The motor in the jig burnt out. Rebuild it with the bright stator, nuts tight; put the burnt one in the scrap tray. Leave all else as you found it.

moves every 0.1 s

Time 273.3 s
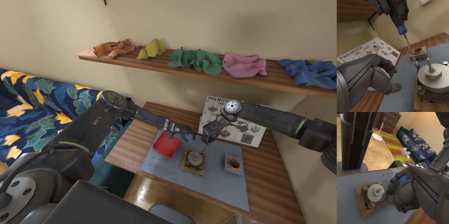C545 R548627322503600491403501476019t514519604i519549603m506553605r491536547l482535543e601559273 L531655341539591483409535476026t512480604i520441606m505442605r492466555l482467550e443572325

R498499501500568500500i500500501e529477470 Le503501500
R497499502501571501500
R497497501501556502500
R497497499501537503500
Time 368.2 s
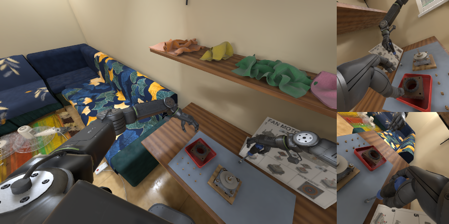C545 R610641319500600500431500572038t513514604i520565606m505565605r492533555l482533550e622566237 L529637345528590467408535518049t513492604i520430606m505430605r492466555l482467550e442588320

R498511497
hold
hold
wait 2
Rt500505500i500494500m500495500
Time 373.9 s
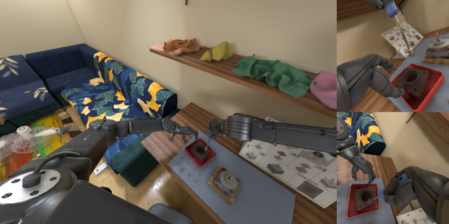C545 R550614325500600500509500600023t513519604i521555606m505555605r491536547l482535543e610549263 L533655340539590482409535477049t513492604i520430606m505430605r492466555l482467550e433596313

B500501470
B500501454
B499501442
B499501433
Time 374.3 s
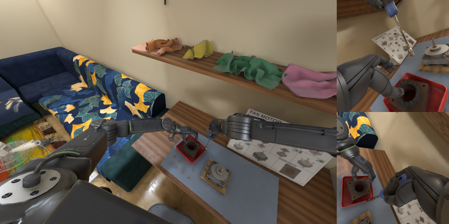C545 R550614325500600500509500600023t513519604i521555606m505555605r491536547l482535543e609549265 L533655340539590482409535477049t513492604i520430606m505430605r492466555l482467550e431596312

B499501429
B500501428
B500501432
B500501440
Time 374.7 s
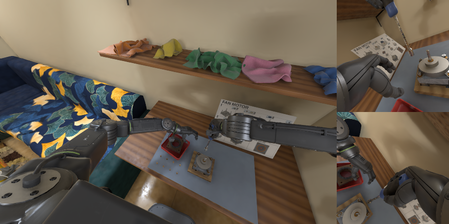C545 R550614325500600501509499600023t513519604i521555606m505555605r491536547l482535543e609549265 L533655340539590482409535477049t513492604i520430606m505430605r492466555l482467550e431596312

B499500452
B500500467
B500500483
hold
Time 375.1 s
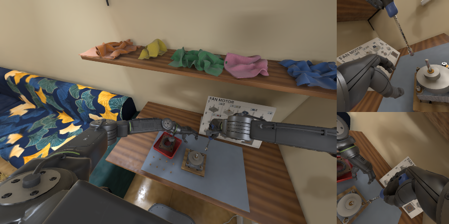C545 R549614325500600501509499600023t513519604i521555606m505555605r491536547l482535543e610549263 L532655340539590482409535477049t513492604i520430606m505430605r492466555l482467550e432596314

Rt503512497m499497499
hold
hold
hold
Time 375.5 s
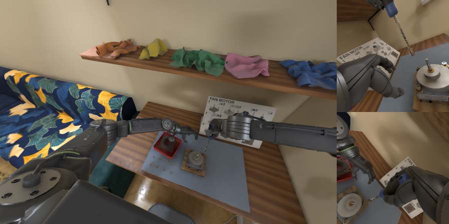C545 R550614325500600500509500600023t514520604i521555606m505555605r491536547l482535543e610549263 L533655340539590482409535477049t513492604i520430606m505430605r492466555l482467550e433596313

R500507498 L501499499
R501514498 L501499499
R501521499
R501523499t501511497i498491497
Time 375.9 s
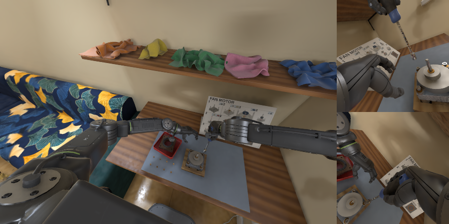C545 R550618325500600500509500600023t514520604i521555606m505555605r491536547l482535543e610551263 L533655340539590482409535477049t513492604i520430606m505430605r492466555l482467550e433596313

R500522499
R500519498
R500512498
hold
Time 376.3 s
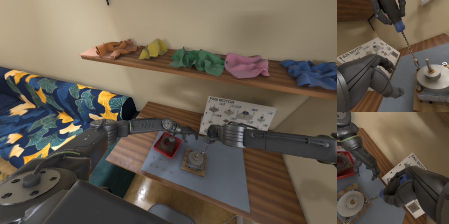C545 R550624325500600500509500600023t514519604i520555606m505555605r491536547l482535543e610555264 L533655340539590482409535477049t513492604i520430606m505430605r492466555l482467550e433596313

Rt500512498
R499500499
hold
hold
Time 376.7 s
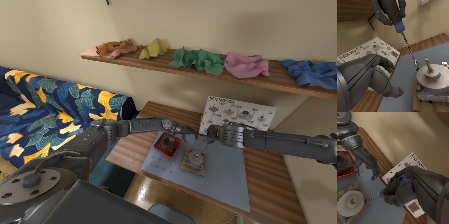C545 R550625325500600500509500600023t512519604i520554606m505555605r491536547l482535543e610556264 L533655340539590482409535477049t513492604i520430606m505430605r492466555l482467550e433596313

hold
Re503512496
Re503522494
Re504527492
hold
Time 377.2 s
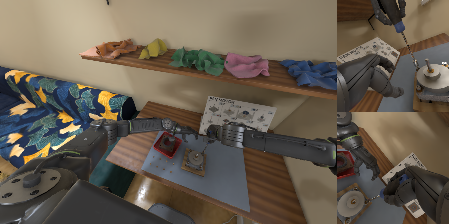C545 R550624325500600500509500600023t512519604i520554606m505555605r491536547l482535543e611561262 L533655340539590482409535477049t513492604i520430606m505430605r492466555l482467550e433596313

hold
hold
hold
R500499499500499500500
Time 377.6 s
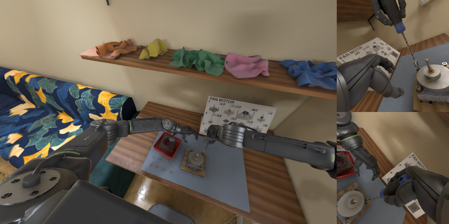C545 R550624325500600500509500600023t512519604i520554606m505555605r491536547l482535543e611563262 L533655340539590482409535477049t513492604i520430606m505430605r492466555l482467550e433596313

R499500499500491500500
R499501499499479500500
R498502499499458500500
R498502498499441500500
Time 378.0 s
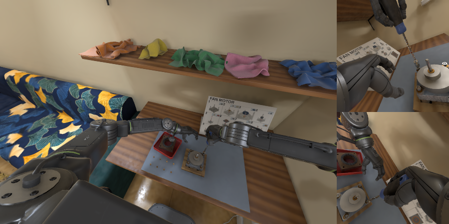C545 R549625324501600498480502598023t512519604i520554606m504555605r491536547l482535543e613562259 L533655340539590482409535477049t513492604i520430606m505430605r492466555l482467550e433596313

R498502498500435500500e503468497 Le502500500
R499499500501439501500
R500498502502443501500
R499498502501444502500e492506512
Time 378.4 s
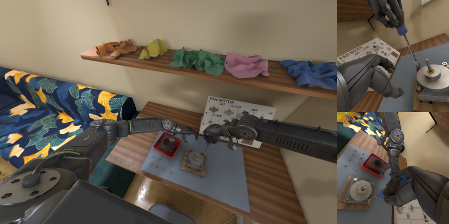C545 R550626324503600499423503563023t512519604i520554606m504555605r491536547l482535543e613554259 L533655340539590482409535477049t513492604i520430606m505430605r492466555l482467550e433596313

R498498500501441502500
R497498498500436502500
R497497497500430502500e474524530
R497497496499432502500
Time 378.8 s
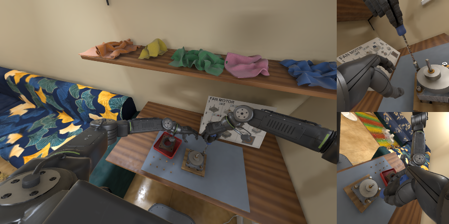C545 R549626324502600501400502497023t512519604i520555606m504555605r491536547l482535543e609561265 L533654340539590482409535477049t513492604i520430606m505430605r492466555l482467550e433596314

R497497497499441502500e467505534
R498498497499458501500e473498527
R499498498499476500500
hold
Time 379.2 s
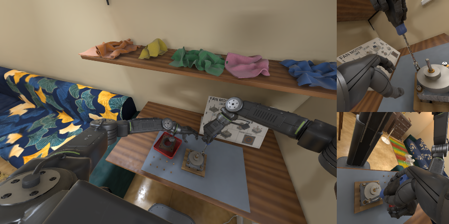C545 R549626324500600501412501453023t512519604i520555606m504555605r491536547l482535543e601562273 L533655340539590482409535477049t513492604i520430606m505430605r492466555l482467550e433596313

hold
Rt503512498m501498500
hold
hold
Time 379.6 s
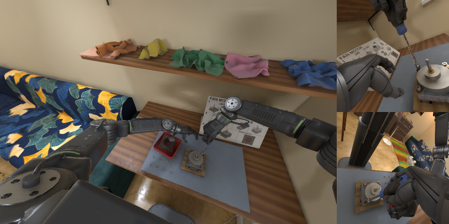C545 R549626324501600500412501452023t513520605i520555606m505556606r491536547l482535543e600561274 L533655340539590482409535477049t513492604i520430606m505430605r492466555l482467550e433596313

R501501498
R502503498500500499500e497496503
R502505498
R501505499500501499500
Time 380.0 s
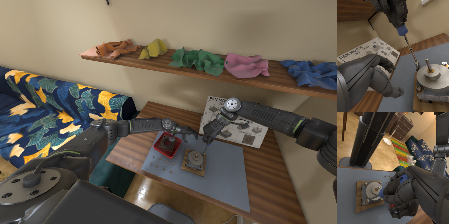C545 R549627324501600500412501452023t513520605i520555606m506556606r491536547l482535543e599561274 L533655340539590482409535477049t513492604i520430606m505430605r492466555l482467550e433596313

R500504499500508500500
R500502499500518500500
R500502500500538500500e520496482
R501502501500557499500
